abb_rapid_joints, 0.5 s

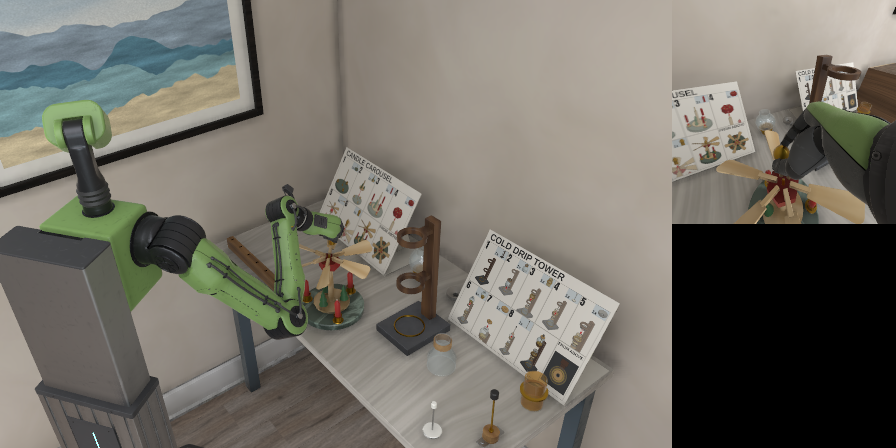R joints 16 33 125 -105 90, 519 -361 1021, 53 9 -84, 21 -98 3, 10, tips 16 30 124, 15 65 125, 7 45 63, -10 43 56. Torso joints 717. Base. Camera -883 -890 2052, 78 29 -55, 32 -95 -4
MoveAbsJ [15.6,33.4,125.3,-104.8,90.3], vmax, fine, tool0;
g_MoveTo 10.1;
Set_thumb [15.7,29.7,124.3];
Set_index [15.5,64.7,125.4];
Set_middle [6.5,45.0,63.1];
Set_ring [-9.9,43.2,56.0];
Set_torso [717.4];
Set_base [0.0,0.0,0.0];

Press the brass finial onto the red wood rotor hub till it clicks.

MoveAbsJ [10.1,33.3,126.0,-99.6,91.4], vmax, fine, tool0;
g_MoveTo 0.0;
Set_thumb [18.0,47.6,118.4];
Set_index [17.9,48.3,119.9];
Set_middle [6.5,45.1,63.1];
Set_ring [-9.9,43.3,56.0];
